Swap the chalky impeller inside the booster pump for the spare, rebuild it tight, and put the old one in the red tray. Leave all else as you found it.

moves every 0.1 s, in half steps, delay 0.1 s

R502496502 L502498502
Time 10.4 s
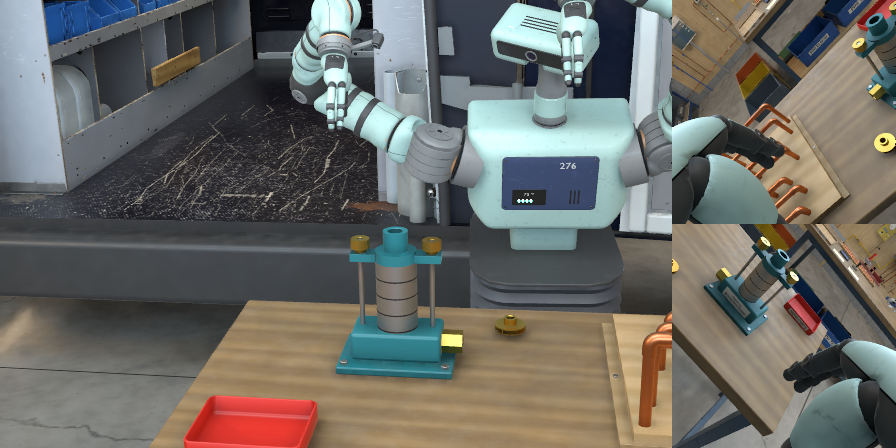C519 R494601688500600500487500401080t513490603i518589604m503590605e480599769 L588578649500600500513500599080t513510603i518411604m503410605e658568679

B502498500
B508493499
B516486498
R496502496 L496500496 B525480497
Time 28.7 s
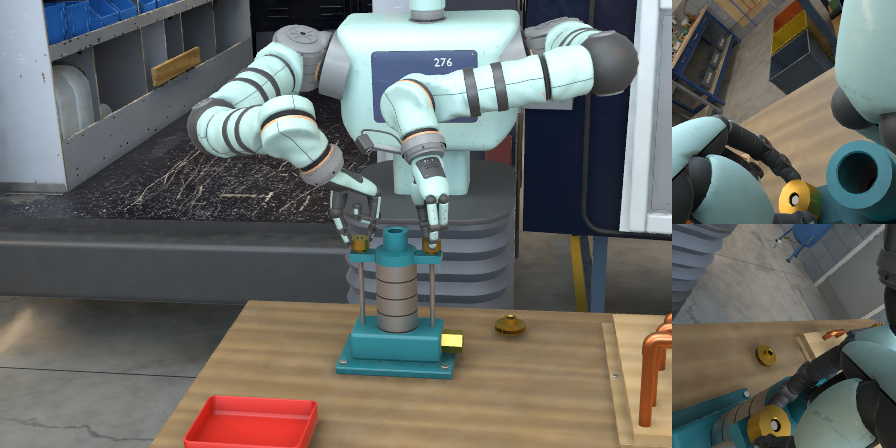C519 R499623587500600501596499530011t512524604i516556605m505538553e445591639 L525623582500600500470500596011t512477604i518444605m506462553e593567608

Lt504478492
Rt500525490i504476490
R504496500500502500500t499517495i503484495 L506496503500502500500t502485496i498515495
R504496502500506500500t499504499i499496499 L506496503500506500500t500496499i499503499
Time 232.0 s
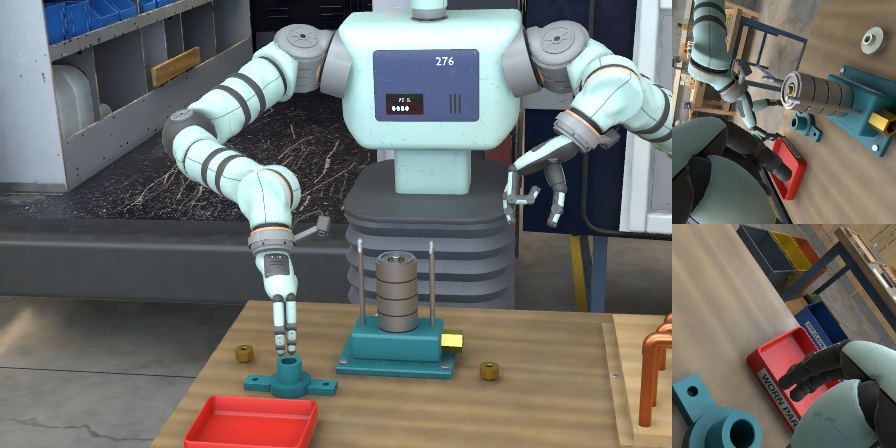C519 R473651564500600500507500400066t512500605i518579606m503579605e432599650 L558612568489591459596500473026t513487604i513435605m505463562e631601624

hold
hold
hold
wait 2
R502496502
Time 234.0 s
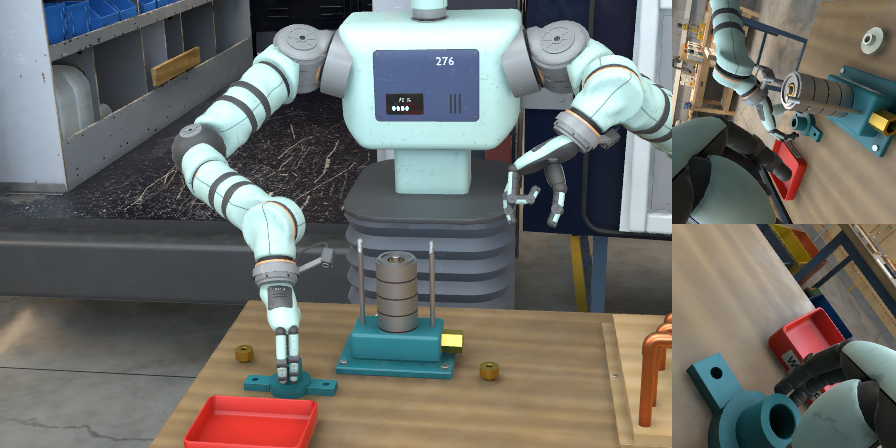C519 R473662563500600500504500400048t513509605i518570605m503570606e435604650 L558612568489591459596500473026t513487604i513435605m505463562e631601624

Rt500509500i500489500m500488500
Rt500511500i500489500m500492500
Rt500509500i500494500m500494500
Rt500501499m500498499
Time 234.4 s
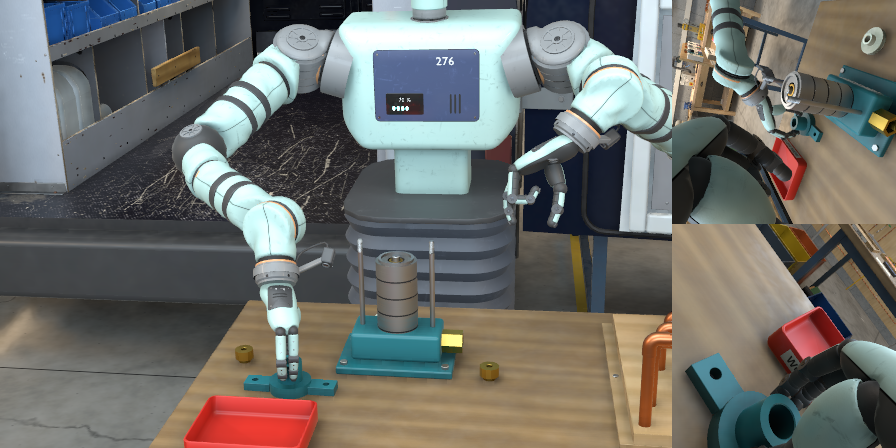C519 R473662563500600500504500400031t513517605i518561606m503560606e435604650 L558612568489591459596500473026t513487604i513435605m505463562e631601624

Rt501512497i500490498m500494498
Rt502523493i499483495m500491497
Rt503530490i499480493m501490496
R500494504t503529490
R500478504t503530489i499480493m501489496
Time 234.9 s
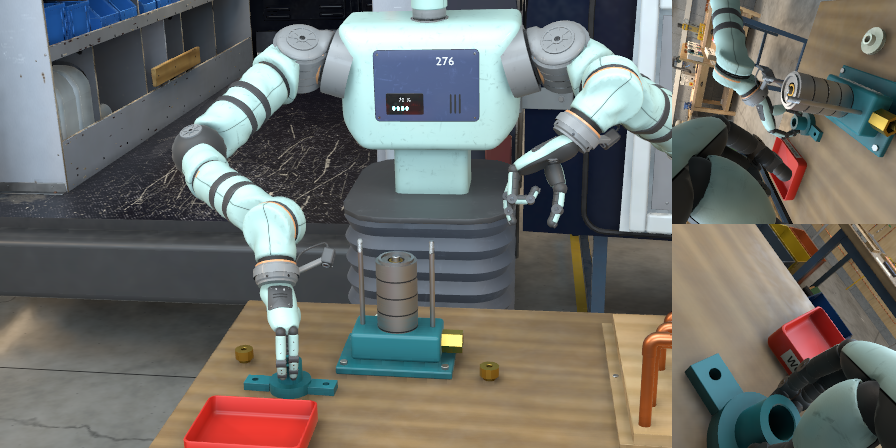C519 R473662563500600500504500400028t513518604i518559605m503558605e435604650 L558612568489591459596500473026t513487604i513435605m505463562e631601624

R500456502
R502432502
R502416504e487456493
R504412504500498500500t502527491i500481494m500490497e489452493
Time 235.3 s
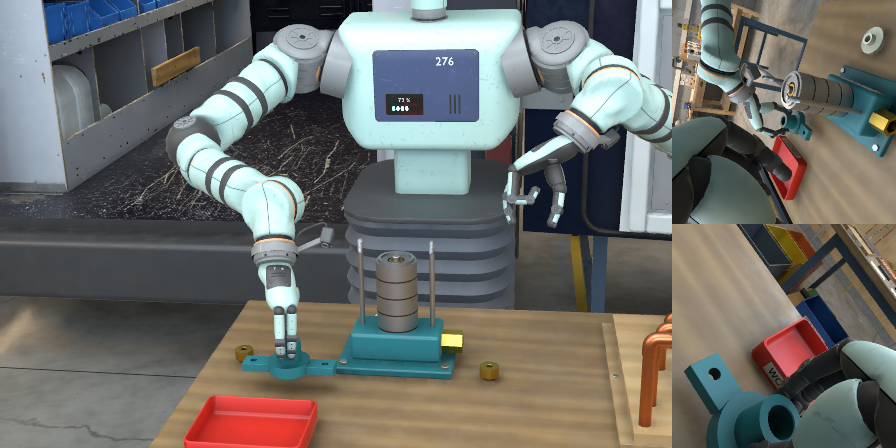C519 R473649564500600500503500400028t513518604i517559605m503558605e432598650 L558612568489591459596500473026t513487604i513435605m505463562e631601624

R507412507t502524492i500483495m500492497e493456493
R511414507t502522494i500485496m500492498e495460493
R511414507500498500500t502519495i500487496m501493498e497460492
R513414507t501517496i500488497m501494498e499458492
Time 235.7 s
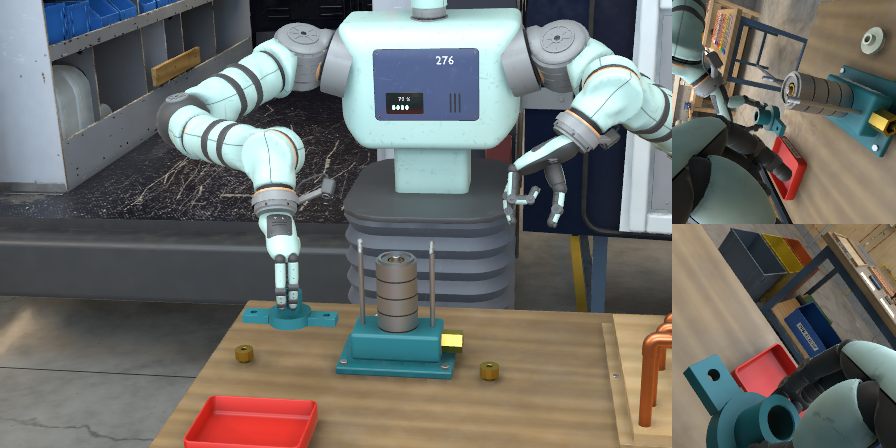C519 R475633564500600500505500400028t513518604i518559606m503558605e430591649 L558612568489591459596500473026t513487604i513435605m505463562e631600624

R513414509t501515496i500489497m501495498e501456492
R513416511t501518496i499488497m500494498e503458492
R517418512500498500500t502523493i499485495m500492497e505460492
R530426517t503529491i499481494m500490497e509462491
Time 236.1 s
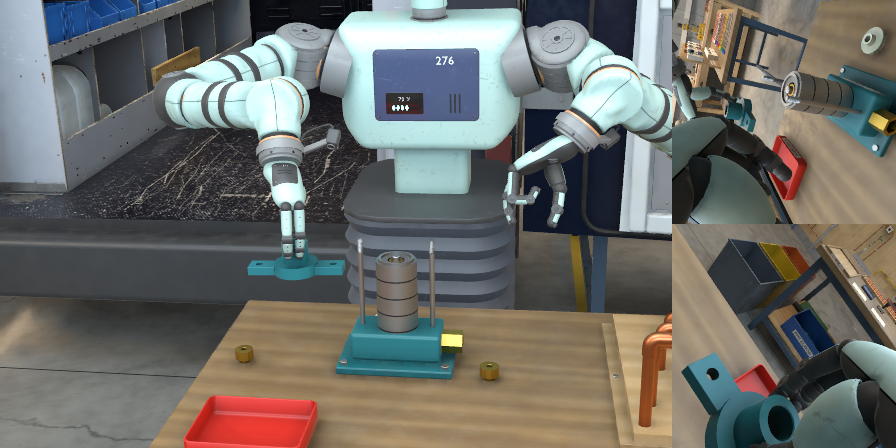C519 R478616566500600500505500400029t512517604i518559605m504558606e430581648 L558612568489591459596500473026t513487604i513435605m505463562e631600624

R546440525t503530489i499480493m500490496e513466489
R559462532
R569482539500498500500
R573492539t504528490
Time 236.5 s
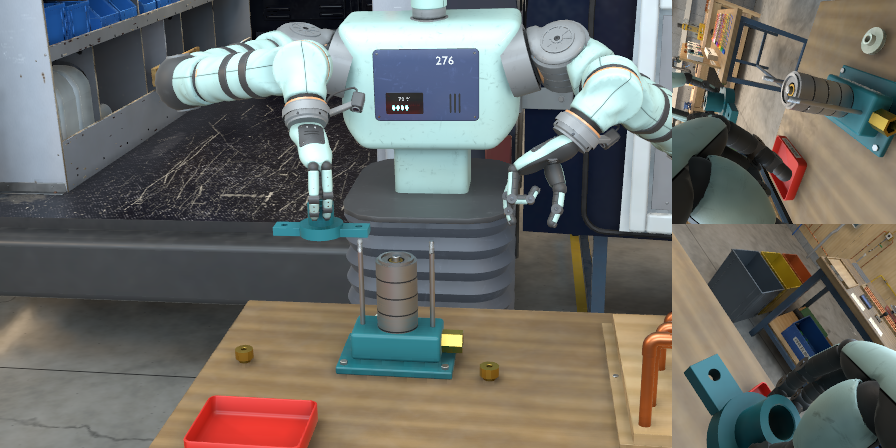C519 R489606572500600500506500400027t512518604i519558605m503558605e432574645 L558612568489591459596500473026t513487604i513435605m505463562e631600624

R573494539t503526491i498482494
R571494539t503523493i498484495m501491497
R569496539t502520495i498487497m501493498
R559512532t502517496i498488497m501494498
